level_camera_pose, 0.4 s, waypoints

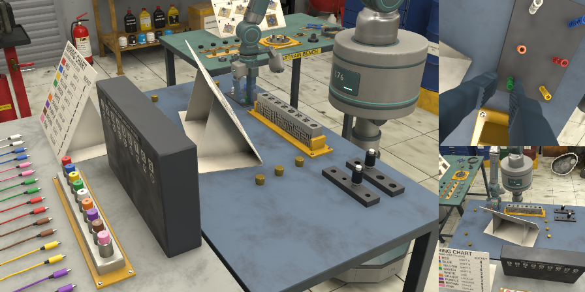R 94 702 1568, 1 100 0, 88 -1 48, 22. Base. Camera 726, -1 50 87, 100 2 0
R523676642501600500588499548022 B500500500

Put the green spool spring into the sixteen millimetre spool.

R523675642501600500588499548000
